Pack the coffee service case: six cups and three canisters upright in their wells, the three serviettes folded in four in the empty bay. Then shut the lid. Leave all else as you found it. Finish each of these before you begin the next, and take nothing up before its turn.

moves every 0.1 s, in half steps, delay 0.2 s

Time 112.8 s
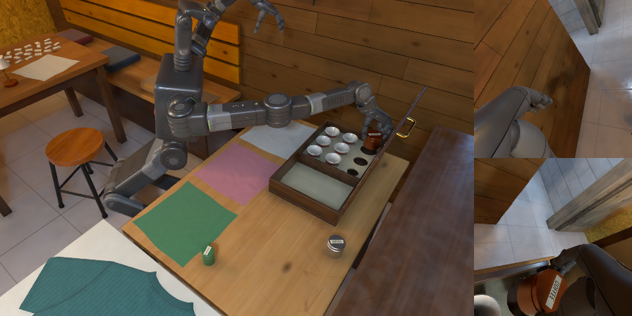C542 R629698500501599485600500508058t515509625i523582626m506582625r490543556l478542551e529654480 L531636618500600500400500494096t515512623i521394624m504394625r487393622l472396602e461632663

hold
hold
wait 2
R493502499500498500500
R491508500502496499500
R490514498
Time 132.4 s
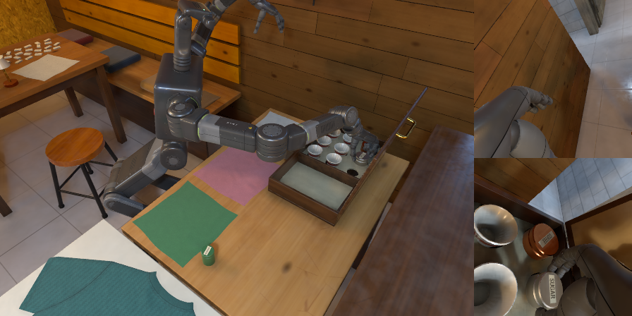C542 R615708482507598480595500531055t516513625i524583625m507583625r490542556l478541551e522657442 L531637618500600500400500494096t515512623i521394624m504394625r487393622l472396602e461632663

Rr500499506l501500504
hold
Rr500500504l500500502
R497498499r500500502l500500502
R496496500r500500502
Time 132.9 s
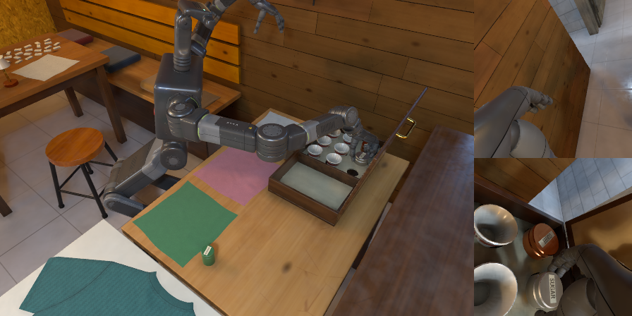C542 R615708482507598480595500531056t516511625i524583625m507583625r490540564l478540556e522657442 L531637618500600500400500494096t515512623i521394624m504394625r487393622l472396602e461632663

R496486500
R497474499l500499501
R497458499l501499502
R493446499l500499501
R485430501l501499501
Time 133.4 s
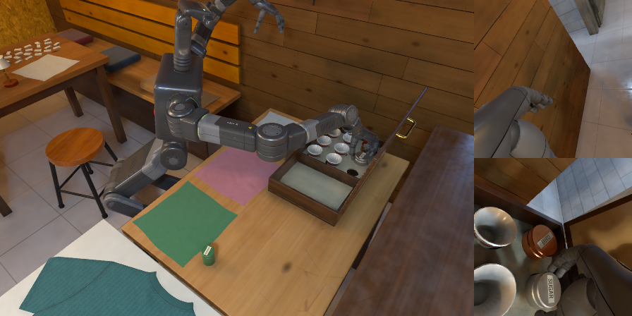C542 R614706482507598480595500531056t516511625i524583625m507583625r490540566l478540558e521656442 L531637618500600500400500494096t515512623i521394624m504394625r487393622l472396602e461632663

R477422498
R461418488
R446426475498502501500e468458458
R433448459500512500500
R427472446500522500500
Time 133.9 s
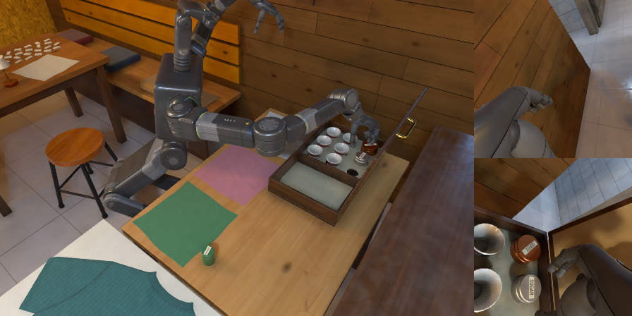C542 R608688481507598479595500531056t516511625i524583625m507583625r490540566l479539560e517647436 L531637618500600500400500494096t515512623i521394624m504394625r487393622l472396602e461632663

R422490436501526502500
R421494434501524502500
R418494431501524502500
R416496432500522500500
R416494432500522500500
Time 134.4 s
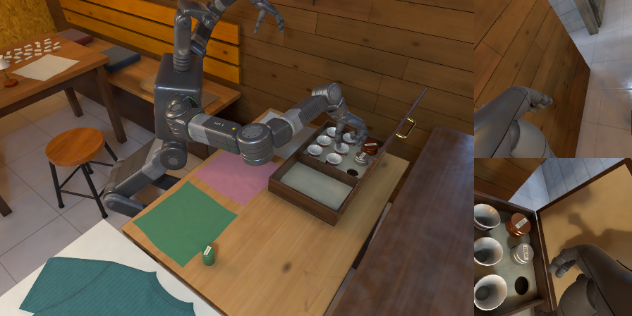C542 R592682469504598479599499516056t516511625i524583625m507583625r490540566l479539560e507644422 L531637618500600500400500494096t515512623i521394624m504394625r487393622l472396602e461632663

R416494432501522502500
R418494433501524502500
R418494433501522502500
R418494433501522502500
R417494434501522502500
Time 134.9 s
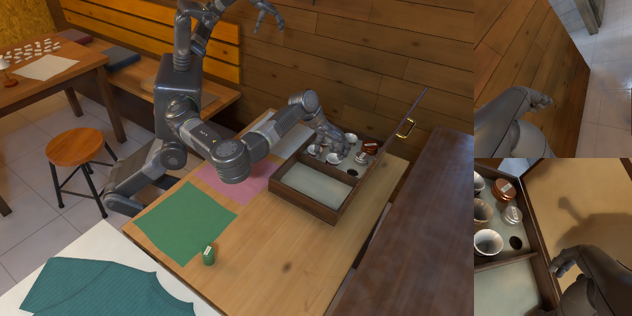C542 R569681450500598479600499494056t516511625i524583625m507583625r490540566l479539560e486648406 L531636618500600500400500494096t515512623i521394624m504394625r487393622l472396602e461632663

R418494436500524500500
R417494434500524500500
R417494434500524500500
R417496434501526502500
R418496436501526502500
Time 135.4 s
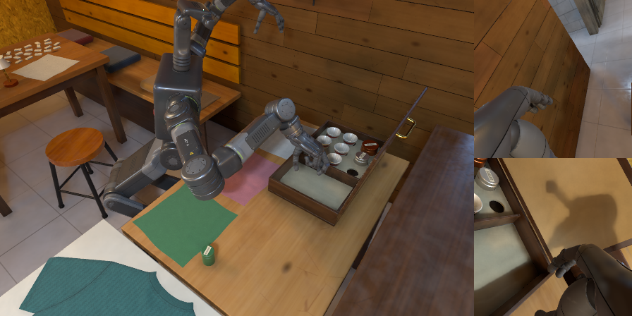C542 R550680435496598480597499476056t516511625i524583625m507583625r490540566l479539560e471652399 L531636618500600500400500494096t515512623i521394624m504394625r487393622l472396602e461632663

R418496436499526503500
R416498436498526501500
R416498436500526500500e422540500
R416500436500526500500e426546503 Le499496498
R418500437501526502500
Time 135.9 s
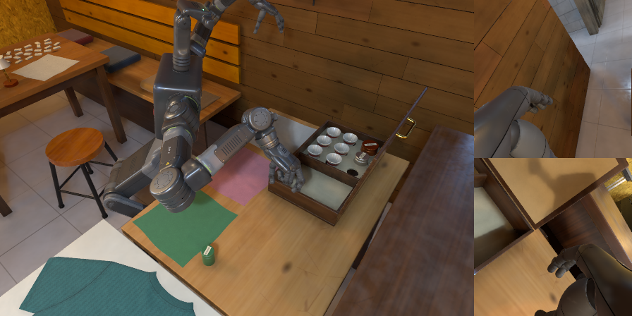C542 R527680417492598482588499453056t516511625i524583625m507583625r490540566l479539560e446662395 L531636618500600500400500494096t515512623i521394624m504394625r487393622l472396602e461632663

R417500440500528500500
R414504437501530502500e414516515
R414502437500530500500e404498522 Le498500501
R415500439500530500500e400482528
R416502441500530500500e401474535
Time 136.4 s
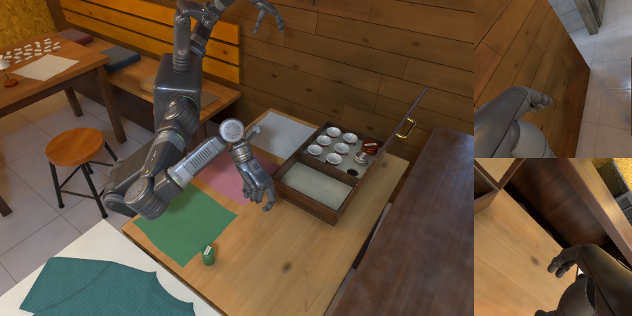C542 R507681402488598485576499435056t516511625i524583625m507583625r490540566l479539560e430669398 L531636618500600500400500494096t515512623i521394624m504394625r487393622l472396602e460632663

R421500443500530500500e406460539
R429502450500528500500e419460539
R439504456500526500500
R450512466500522500500
R458520474500516500500
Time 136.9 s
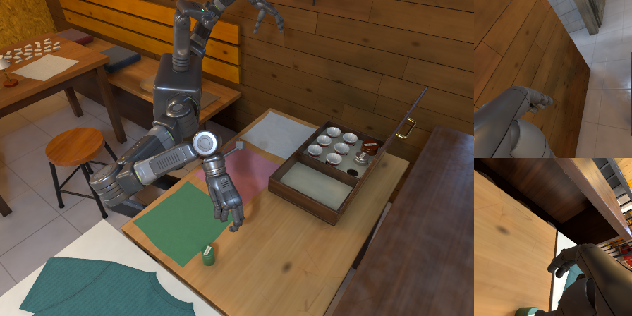C542 R486681387485598489556499417056t516511625i524583625m507583625r490540566l479539560e406662406 L530636618500600500400500494096t515512623i521394624m504394625r487393622l472396602e460632663

R466528481
R469532486
R477534493e474518524
R483530497e480520519
R491526500e488522512
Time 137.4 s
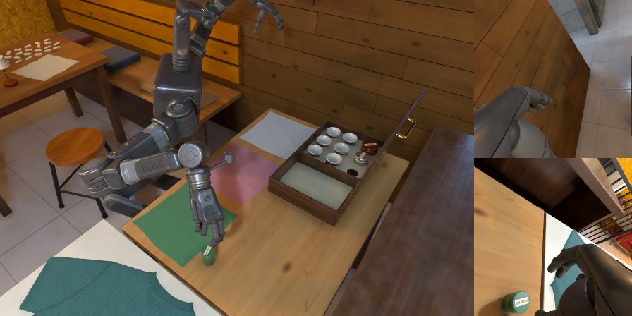C542 R474688381484598491547499412056t516511625i524583625m507583625r490540566l479539560e395663415 L530636618500600500400500494096t515512623i521394624m504394625r487393622l472396602e460632663

R495518498e493520508
R500510500e499514503
hold
hold
hold
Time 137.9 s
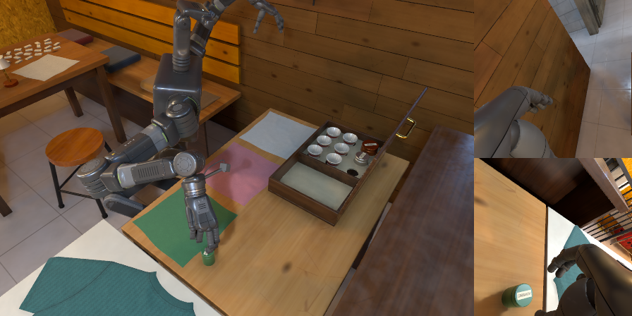C542 R472693380484598491547499412056t516511625i524583625m507583625r490540566l479539560e393667416 L530636618500600500400500494096t515512623i521394624m504394625r487393622l472396602e460632663

hold
hold
R505500502
R506500504
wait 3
R503510501t500501500
R503522501t500505500i499497500m500497500r500500499l500501499
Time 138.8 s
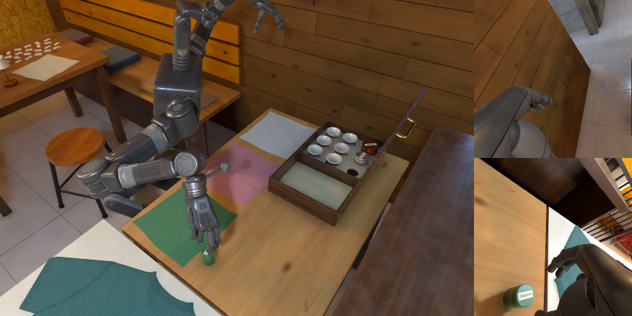C542 R473693381484598491547499412056t516511625i524583625m507583625r490540566l479539560e393667416 L530636618500600500400500494096t515512623i521394624m504394625r487393622l472396602e460632663

R501538502t499501500i500498500m500498500r499500500
R501546502503500501500t500503500i500498500m500498500e493514508
R503550501t500499500i500501500m500501500r500500501l500500501e496516506
R502548499e495514507
R502544499e495510507
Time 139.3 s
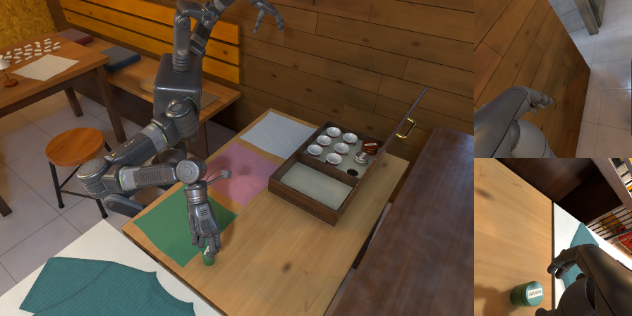C542 R473701381484598492547500412051t515514625i524580626m506581625r490540566l479540559e392668417 L530636618500600500400500494096t515512623i521394624m504394625r487393622l472396602e460632663

R503536501e495506504
R503528501m500499500e497508504
R501518502
R501510502
hold
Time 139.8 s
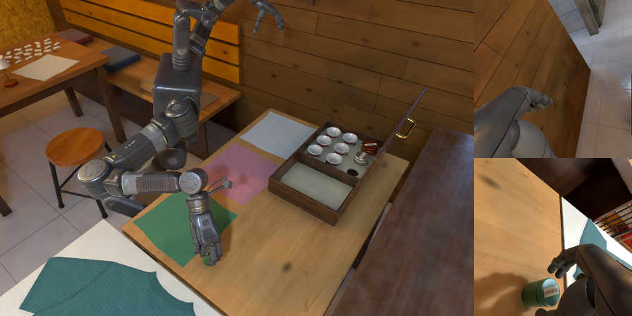C542 R473711381484598492547501412053t515513625i524581625m507581625r490540567l479539560e391671419 L530636618500600500400500494096t515512623i521394624m504394625r487393622l472396602e460631663

hold
Rt500502500i500497500m500497500
Rt500508500i500492500m500492500
Ri500491500m500492500
Rt500505499i500498500m500498500r500500499l500500499
Rt500501500i500498500m500499500
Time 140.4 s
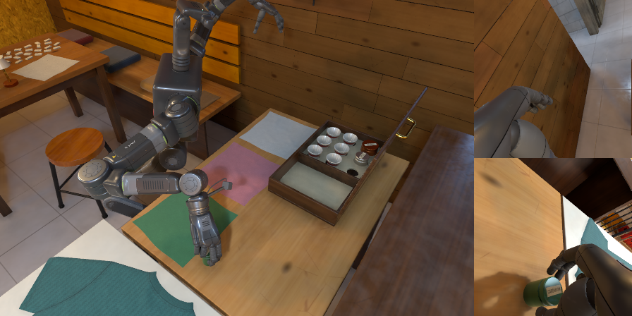C542 R473712381484598492547500412040t515519625i524575626m506574625r490540567l479539560e391671419 L530636618500600500400500494096t515512623i521394624m504394625r487393622l472396602e460632663

Rt500504500i500495500m500496500
Ri500495500
Rt500502500i500499500m500499500
Rt500507498i500498499m500498499r500500499l501500499
Rt500511498i499496499m500497499r500500497l501500497
Rt500509498m500496499
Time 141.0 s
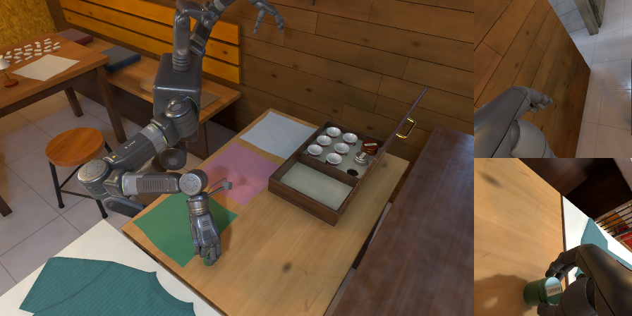C542 R473712381484598492547500412035t515521625i524571626m506572625r490540566l478539559e391671419 L530636618500600500400500494096t515512623i521394624m504394625r487393622l472396602e460632663

Rt501510498i499494499m500494498r500500497l501500497
Rr500500497
Rl500500498
Rr500500497l500500498
hold
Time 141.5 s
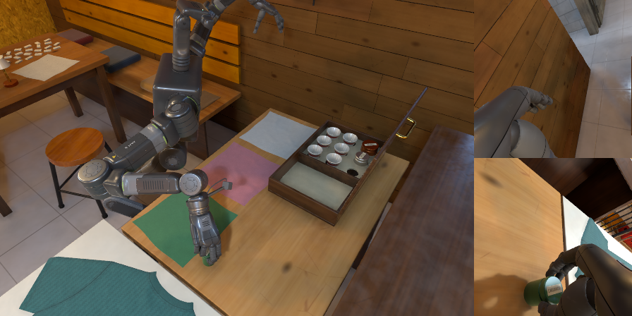C542 R473712381484598492547500412033t515523624i524571625m507572625r490540562l479539555e391671419 L530636618500600500400500494096t515512623i521394624m504394625r487393622l472396602e460632663

R502494499r500501497l500501498
R502482499
R503466501
R501452502r499501499l500501499e506492495
R501440502e507492492
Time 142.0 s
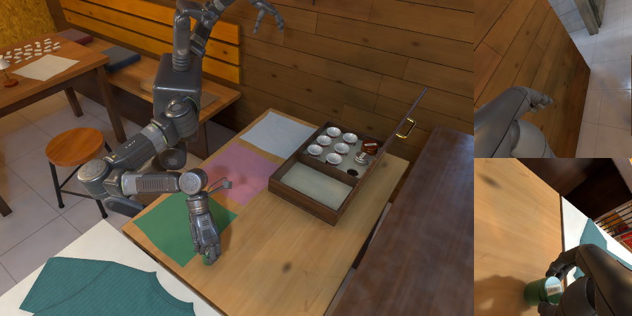C542 R473709381484598492547500412033t515523624i524571625m507571625r490541557l479541552e391670418 L530636618500600500400500494096t515512623i521394624m504394625r487393622l472396602e460632663

R503426501e512488488
R512420507r500502499e518480478
R529424519500496500500e535480467
R552438533500488500500e545480460
R569464546500478500500e551486459
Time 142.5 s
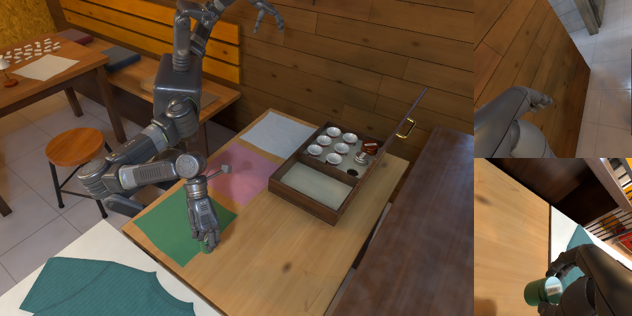C542 R474693382484598492547500412033t515523624i524571625m507571625r490542556l478541551e393668416 L530636618500600500400500494096t515512623i521394624m504394625r487393622l472396602e460632663

R580484555500472500500e559488460
R585492556500470500500e565488460
R589496559500470500500e576488459
R590496561500472500500e581486461
R587496560500474500500e585486465
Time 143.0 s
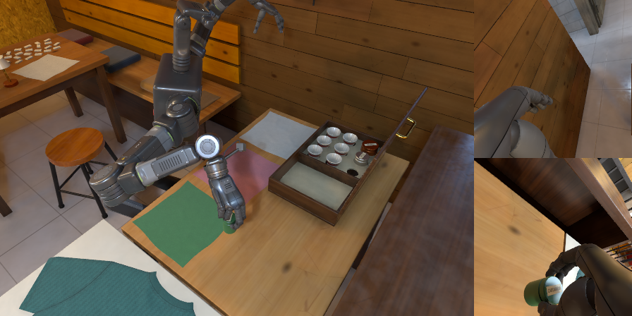C542 R494686395487598488566500425033t515523624i524571625m507571625r490543556l478541551e411663404 L530636618500600500400500494096t515512623i521394624m504394625r487393622l472396602e460631663

R587494560500472500500e590488470
R589492559500472500500
R589494559500472500500
R587496560500472500500
R587496560500472500500
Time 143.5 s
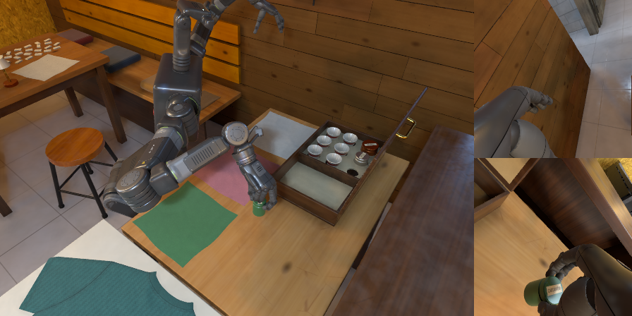C542 R516685410489598485582501443033t515523624i524571625m507571625r490543556l478541551e434659396 L531636618500600500400500494096t515512623i521394624m504394625r487393622l472396602e460632663

R587496560499472498500
R586496558501472497500
R586496558502472499500
R586496558500474500500
R584498559500478500500
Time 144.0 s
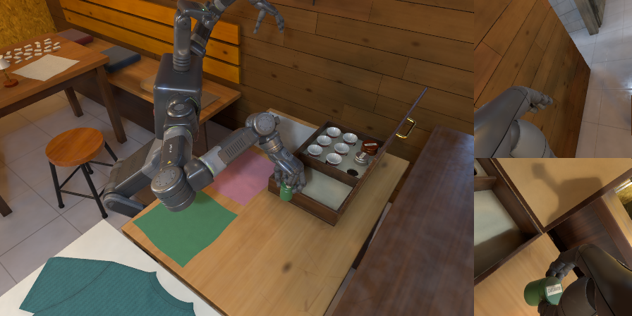C542 R539685425493598483594501465033t515523624i524571625m507571625r490543556l478541551e458657396 L531636618500600500400500494096t515512623i521394624m504394625r487393622l472396602e460632663

R586498558499478498500
R587496560499478498500e584494526
R586498558499478498500e579492530
R586496558501478497500e577492536
R583500557502480499500
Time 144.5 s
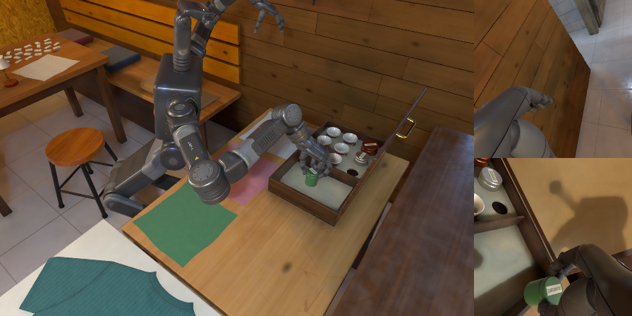C542 R561685440496598482599501484033t515523624i524571625m507571625r490543556l478541551e481656402 L531636618500600500400500494096t515512623i521394624m504394625r487393622l472396602e460632663

R585498556500478500500
R585500556499478498500
R583500557499478498500
R581500556501480497500
R576500552501480497500
